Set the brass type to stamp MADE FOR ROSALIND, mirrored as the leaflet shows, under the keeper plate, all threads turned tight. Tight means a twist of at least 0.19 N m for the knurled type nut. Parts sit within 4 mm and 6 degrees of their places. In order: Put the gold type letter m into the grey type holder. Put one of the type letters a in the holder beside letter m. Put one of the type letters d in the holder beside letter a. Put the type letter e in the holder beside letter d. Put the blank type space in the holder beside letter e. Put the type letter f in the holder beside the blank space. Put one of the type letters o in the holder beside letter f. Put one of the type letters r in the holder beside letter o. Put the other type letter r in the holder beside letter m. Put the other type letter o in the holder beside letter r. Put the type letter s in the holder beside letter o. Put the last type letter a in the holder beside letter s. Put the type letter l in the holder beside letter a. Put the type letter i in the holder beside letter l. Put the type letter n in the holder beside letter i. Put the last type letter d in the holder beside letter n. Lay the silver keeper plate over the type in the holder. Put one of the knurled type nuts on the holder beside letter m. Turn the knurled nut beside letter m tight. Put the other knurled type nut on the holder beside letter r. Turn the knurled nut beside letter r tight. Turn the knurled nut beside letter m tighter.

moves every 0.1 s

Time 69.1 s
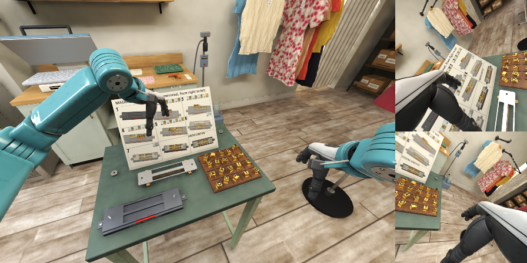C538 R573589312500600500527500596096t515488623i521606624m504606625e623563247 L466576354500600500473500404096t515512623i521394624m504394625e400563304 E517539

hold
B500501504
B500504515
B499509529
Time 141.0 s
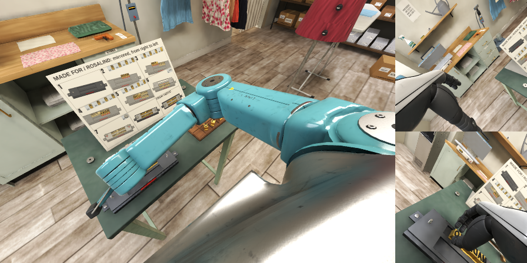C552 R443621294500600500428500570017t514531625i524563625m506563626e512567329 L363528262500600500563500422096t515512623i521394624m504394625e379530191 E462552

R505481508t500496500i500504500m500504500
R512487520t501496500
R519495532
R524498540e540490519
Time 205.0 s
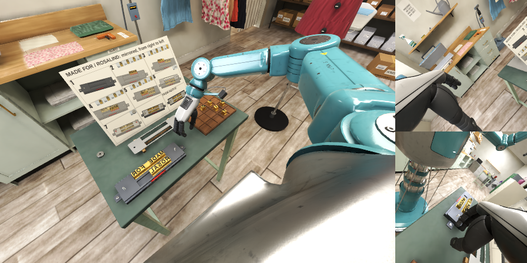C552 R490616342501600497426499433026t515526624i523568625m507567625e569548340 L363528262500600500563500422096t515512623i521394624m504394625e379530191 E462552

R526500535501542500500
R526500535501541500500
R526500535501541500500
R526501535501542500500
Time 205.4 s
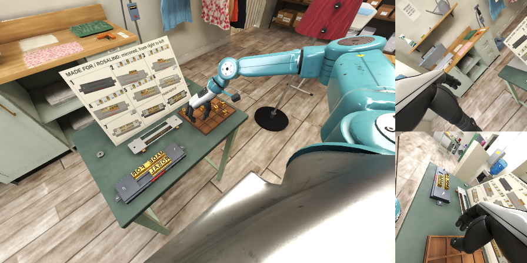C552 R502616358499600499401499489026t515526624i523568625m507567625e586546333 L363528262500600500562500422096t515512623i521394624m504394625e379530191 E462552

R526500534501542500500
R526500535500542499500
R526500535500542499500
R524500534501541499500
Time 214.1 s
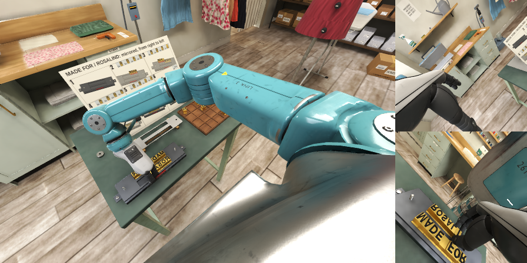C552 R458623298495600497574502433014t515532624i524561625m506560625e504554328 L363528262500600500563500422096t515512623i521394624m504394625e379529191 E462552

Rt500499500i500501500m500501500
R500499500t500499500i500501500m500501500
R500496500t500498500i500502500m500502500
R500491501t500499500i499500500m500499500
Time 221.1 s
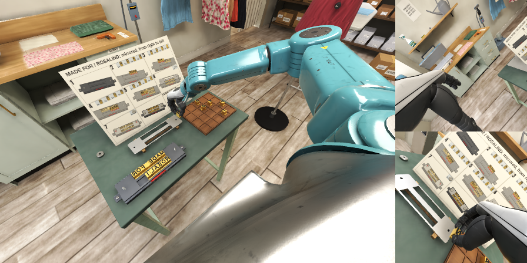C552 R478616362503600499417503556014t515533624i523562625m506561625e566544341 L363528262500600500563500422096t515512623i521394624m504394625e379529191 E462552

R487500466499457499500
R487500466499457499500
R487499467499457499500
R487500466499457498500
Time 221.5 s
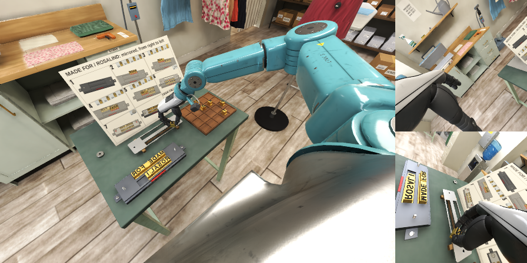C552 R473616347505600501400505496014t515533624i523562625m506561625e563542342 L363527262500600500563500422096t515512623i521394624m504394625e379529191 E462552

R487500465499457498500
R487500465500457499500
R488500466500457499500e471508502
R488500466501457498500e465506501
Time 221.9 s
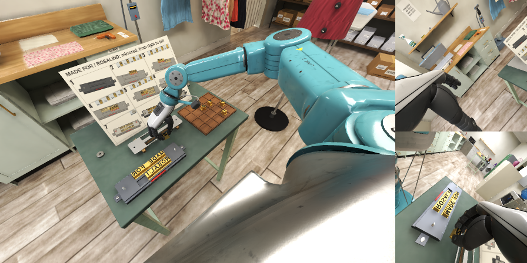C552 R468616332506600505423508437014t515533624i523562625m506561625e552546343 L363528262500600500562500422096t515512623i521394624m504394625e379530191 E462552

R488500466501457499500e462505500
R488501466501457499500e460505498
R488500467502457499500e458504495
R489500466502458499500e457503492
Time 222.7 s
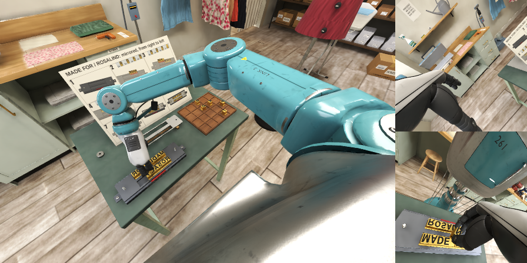C552 R458616303495599511539512409014t515533624i523562625m506561625e516549336 L363528262500600500563500422096t515512623i521394624m504394625e379529191 E462552

R490500471502463501500e464499480
R492500477501470501500e472499483
R496500486501482500500t499508497
R498501494500493500500
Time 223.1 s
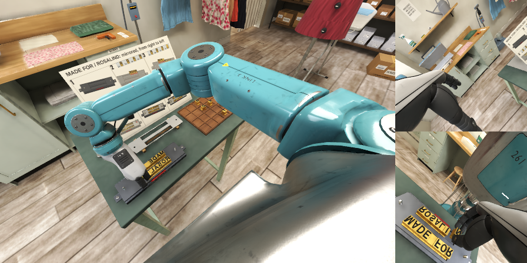C552 R455616294490599510570514430014t514533624i523561625m506561625e503549329 L363528262500600500563500422096t515512623i521394624m504394625e379530191 E462552

R499502499500498500500
R500503500
hold
R500501500
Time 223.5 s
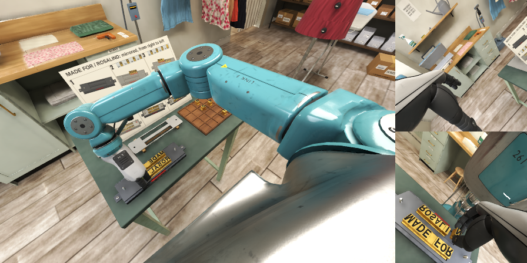C552 R455617294490599510570514430014t514532624i523561625m506561625e503549328 L363528262500600500563500422096t515512623i521394624m504394625e379530191 E462552

R500501500
hold
hold
hold
R500503500498501498500
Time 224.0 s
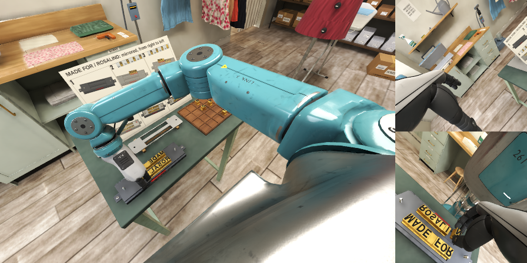C552 R455617294490599510570514430014t514532624i523561625m506561625e503549328 L363528262500600500563500422096t515512623i521394624m504394625e379530191 E462552

R500506501497502496500t501509498
R500508501
R500508501
R500508501
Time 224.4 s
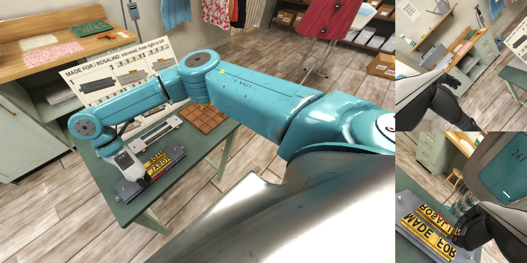C552 R455620294494600508569510429014t514532624i523561625m506561625e502552327 L363528262500600500563500422096t515512623i521394624m504394625e379530191 E462552

R501507500
hold
R502501499499500499500
R501501501497500497500
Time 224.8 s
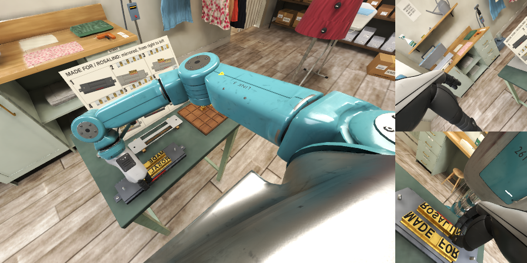C552 R456622294495600507570509429014t514532624i523561625m506561625e502553327 L363528262500600500563500422096t515512623i521394624m504394625e379530191 E462552

R500502503494500494500
R499503503493500493500
R499502503494500494500
hold
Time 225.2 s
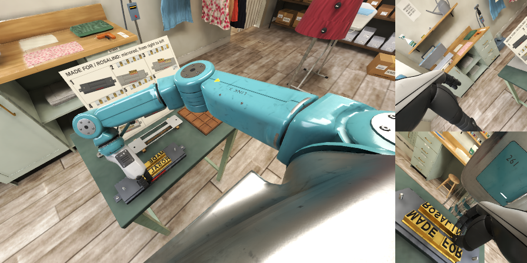C552 R456623295504600498570496428014t514532624i523561625m506561625e499557324 L363528262500600500563500422096t515512623i521394624m504394625e379530190 E462552

hold
hold
R500501500t501504499i500498499m500498499
Rt501500500i500500501m500499500
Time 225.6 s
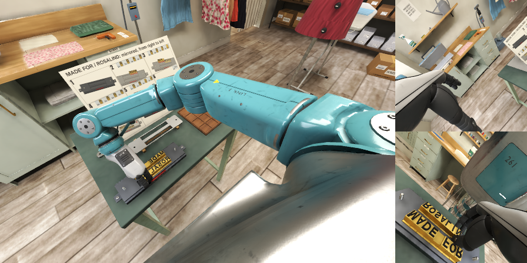C552 R456623295504600498570496428014t514532624i523561625m506562625e499557324 L363528262500600500563500422096t515512623i521394624m504394625e379530191 E462552

Rt500499500i500501500m500501500
R500500501t500498500i500502500m500502500
R500496501t500498500
R500491501t500499500i500499500m500499500
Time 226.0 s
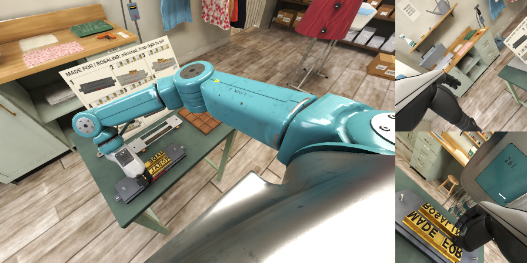C552 R456622295504600498570496428018t514531624i523563626m506564625e499556324 L363528262500600500563500422096t515512623i521394624m504394625e379530191 E462552

R502485503500502500500t500495500i500503500m500503500e504489506
R505481508500505500500e508487510
R511486520500512500500t501497500e522491518
R518494532500518500500i500502500m500502500e533496523
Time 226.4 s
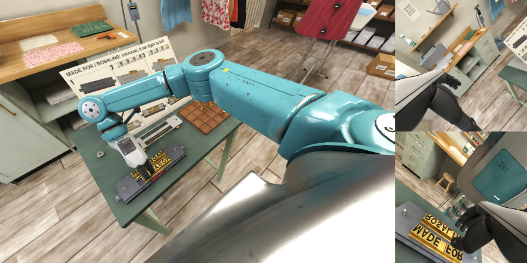C552 R459616302503600498560496420025t514527624i523566626m506566625e504552329 L363528262500600500563500422096t515512623i521394624m504394625e379529191 E462552

R524499541499523500500e543498525
R526500545500526501500e548497524
R527501546501527501500e548498520
R527500546500527500500e546498515
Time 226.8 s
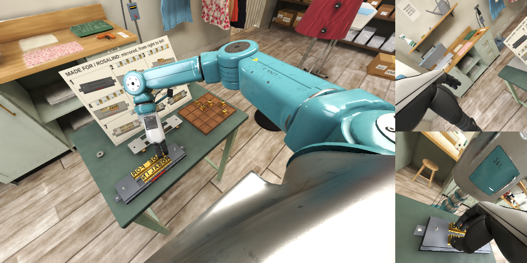C552 R470616321501600497525497403026t515527624i523567626m506567625e524551339 L363528262500600500562500422096t515512623i521394624m504394625e379530191 E462552

R527500546500526500500e543498510
R527500546501526500500e541498507
R527501545501527500500e538498505
R527501545501527500500e534499503
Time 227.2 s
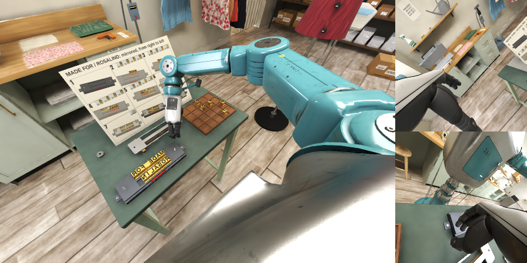C552 R481616341500600498485498401026t515527624i523567626m506567625e542550343 L363528262500600500563500422096t515512623i521394624m504394625e379530190 E462552

R526500546501526500500e531499500
R527500546501526500500e527499499
R527501546501526500500e522499499
R526501546501527500500
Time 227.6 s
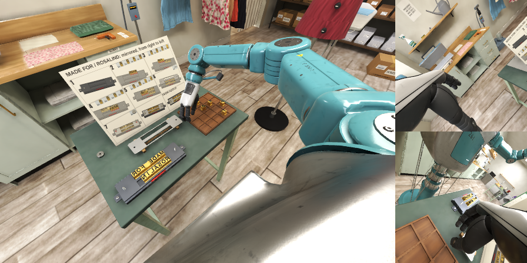C552 R492616362499600499448498415026t515527624i523567626m506567625e553550343 L363528262500600500563500422096t515512623i521394624m504394625e379530190 E462552

R526501546501527499500
R526500545501526499500
R523500539501523500500
R519500532501519500500
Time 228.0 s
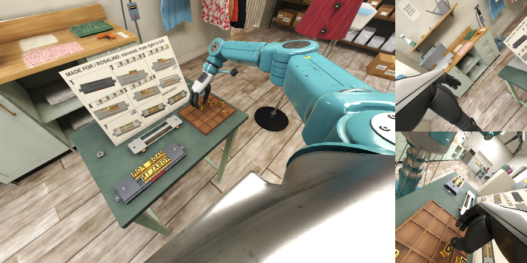C552 R503616380499600499420499440026t515527624i523567626m506567625e558551342 L363528262500600500563500422096t515512623i521394624m504394625e379530190 E462552

R512501520501512499500
R505502509501505499500
R501502503
R500502501
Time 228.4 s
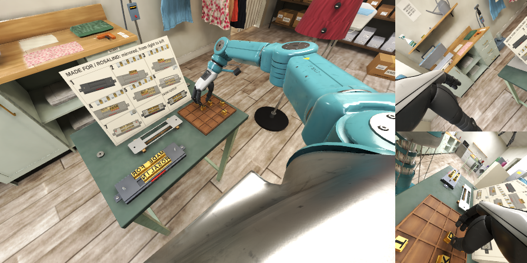C552 R505617384500600500416500446026t515527624i523567626m506567625e558552342 L363528262500600500563500422096t515512623i521394624m504394625e379530191 E462552

R500502500
R500502500
hold
hold
hold
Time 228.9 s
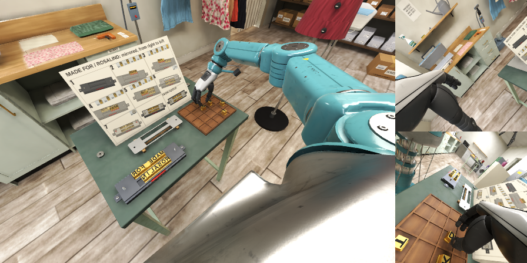C552 R505618384500600500416500446026t515527624i523567626m506567625e558552342 L363528262500600500563500422096t515512623i521394624m504394625e379530191 E462552

R499502500
R500505500
R500511500
R500514500500501501500
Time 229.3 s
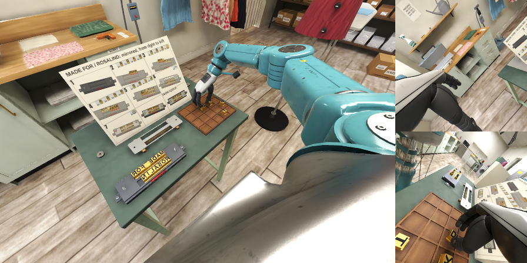C552 R505621384500600500416500446026t515527624i523567626m506567625e557553342 L363528262500600500563500422096t515512623i521394624m504394625e379530191 E462552

R500513500
R500510500500500500500t500502501i501497500m500497500
R499506500t500504501i501495500m500495500
R500503501t500505500i500495500m500495500
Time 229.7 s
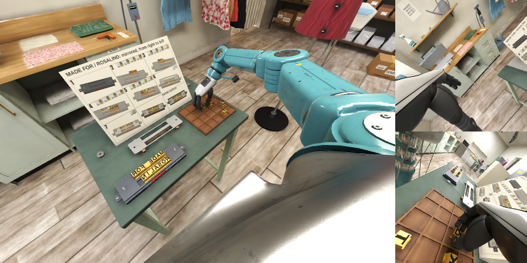C552 R505625384500600500416500446020t515529625i524564626m506564625e555556342 L363528262500600500563500422096t515512623i521394624m504394625e379530191 E462552

Rt500506500i500494500m500495500
R500501500t500506500i500494500m500495500
Rt500500499i500499500m500495500
Rt501504498i499497499m500499499
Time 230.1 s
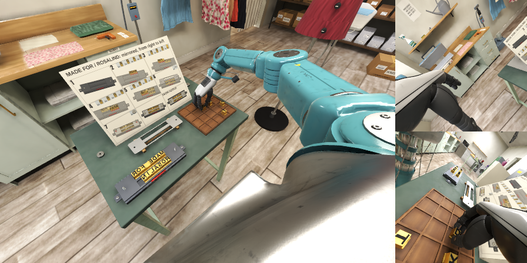C552 R505625384500600500416500446015t515530625i524561626m506560626e555556342 L363528262500600500563500422096t515512623i521394624m504394625e379530191 E462552

R500500500t501509497i499496498m500498498
R500496500t501512497i499495498m500498498e501494501
R500491500t501510497
R499483499t502508498i499494498m500498499
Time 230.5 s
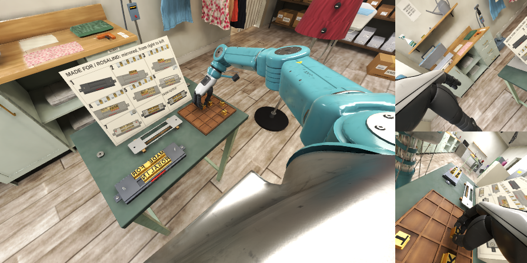C552 R505623384500600500416500446011t514535624i524561626m506559624e556554342 L363528262500600500563500422096t515512623i521394624m504394625e379530191 E462552

R498478496500498500500
R492481486500492500500i498492498
R485489476500486499500
R479496465500481498500t503508498
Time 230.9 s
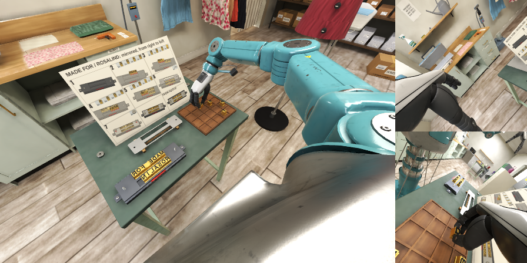C552 R500616377501600501425501434011t514534624i524561626m506558624e558550342 L363528262500600500563500422096t515512623i521394624m504394625e379530190 E462552

R475499458501477499500t503509498e495494502
R474500455502475499500i499492497m500498500
R474500455501475499500
R473500455501475499500
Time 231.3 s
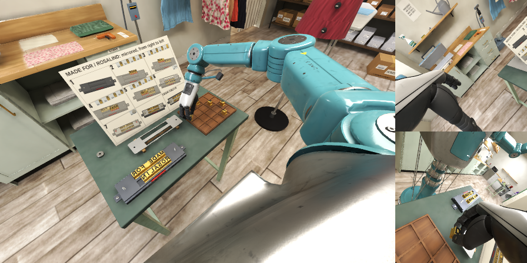C552 R489616357502600504454504411010t514534624i525561626m506557624e555549343 L363528262500600500563500422096t515512623i521394624m504394625e379529191 E462552

R473500454501475499500
R473500454501475499500e473497501
R474500455501475499500e470496500
R473499455502475500500e466498499
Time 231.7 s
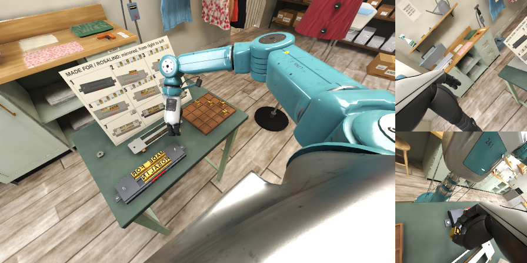C552 R478616337501600507490507401010t514534624i525561626m506557624e544548343 L363528262500600500563500422096t515512623i521394624m504394625e379529191 E462552

R473500454502475500500e466501496
R474500455501475500500e462501494
R474500455501475500500e459500491
R474500455501475501500e457500488
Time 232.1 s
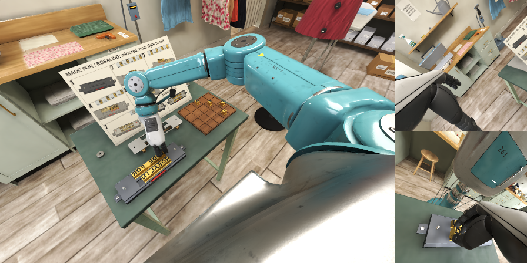C552 R467616317498600509528510404010t514534624i525561626m506557624e527548340 L363528262500600500563500422096t515512623i521394624m504394625e379530190 E462552

R474500455502475501500
R474500455502475501500
R474500456501476501500t504509497i498491497m500501500
R478500461501479501500
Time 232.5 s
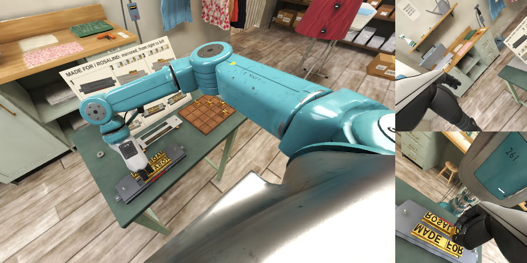C552 R456616298493599510560512421010t514535624i525561626m506558624e508549332 L363528262500600500563500422096t515512623i521394624m504394625e379530190 E462552

R483500469501483501500e470498480
R489500482501489501500
R495501492
R499502498500499501500
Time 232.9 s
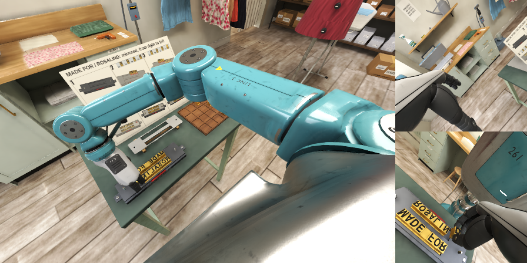C552 R452617291490599510570514430010t514535624i525561626m506558624e499549325 L363528262500600500563500422096t515512623i521394624m504394625e379530191 E462552

R500503500
hold
R500501500
hold
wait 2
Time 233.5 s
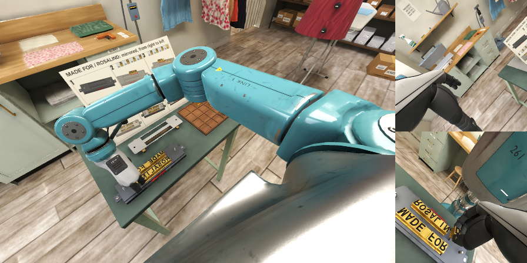C552 R452617291490599510570514430010t514535624i525561626m506558624e500550325 L363528262500600500563500422096t515512623i521394624m504394625e379530190 E462552

R499503502496515497500
R498507503493528496500
R500509503495521497500
R501509502
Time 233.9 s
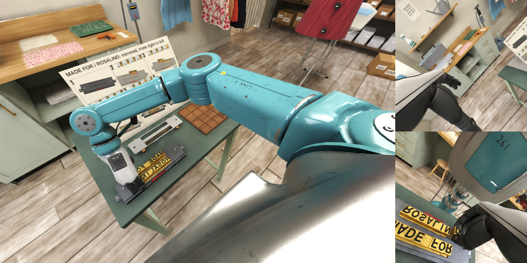C552 R452620292496600505550506414010t514535624i525561626m506558624e503554327 L363528262500600500563500422096t515512623i521394624m504394625e379530190 E462552

R501508501
R501506500
R501504500
R501502499499500500500
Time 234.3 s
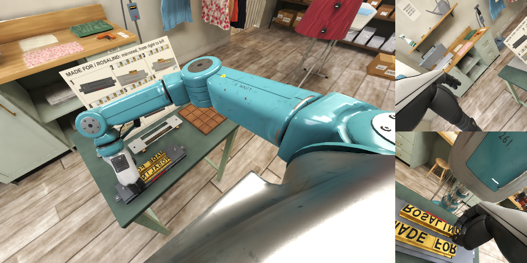C552 R452623292496600505550506413010t514535624i525561626m506558624e503555327 L363528262500600500563500422096t515512623i521394624m504394625e379530190 E462552

R500501499496500497500
R499502501494500494500e492504493
R498503502494500494500t505509498i497490497
R498502502494500494500
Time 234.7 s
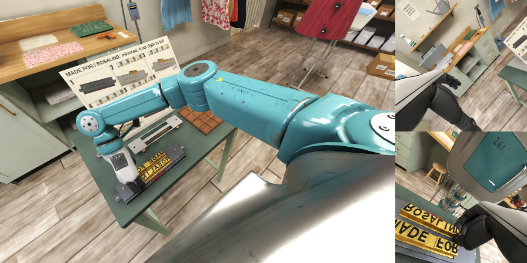C552 R452624292503600498549497413010t515534624i524561626m506558624e501557325 L363528262500600500563500422096t515512623i521394624m504394625e379530190 E462552

R499501501
hold
hold
R500502500t502505498i499495498
Rt500501500i501500500
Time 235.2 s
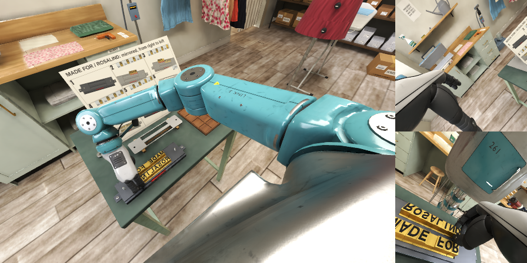C552 R452624292506600495549493413010t515534624i523561626m506558624e499558323 L363528262500600500563500422096t515512623i521394624m504394625e379530191 E462552

Rt500499500i500501500m500501500
R500500500t500498500i500501500m500502500
R500497501t500497500i499502500m500503500
R500492501t500499500i500499500m500501500
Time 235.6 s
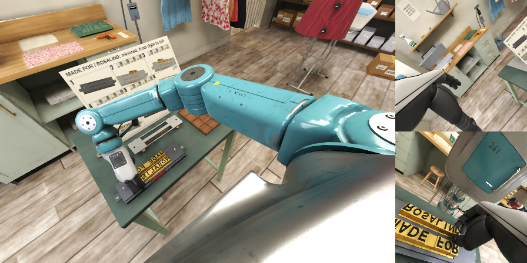C552 R452623292506600495549493413014t515533624i524563626m506560624e500558324 L363528262500600500563500422096t515512623i521394624m504394625e379530191 E462552

R500485500t500494500i499505499m500505500
R500481500t501488500i500510499m500511500
R500486503500505500500t500484501i500514500m500516501
R500493508500512500500t500483500i500516500m500518501e511494510
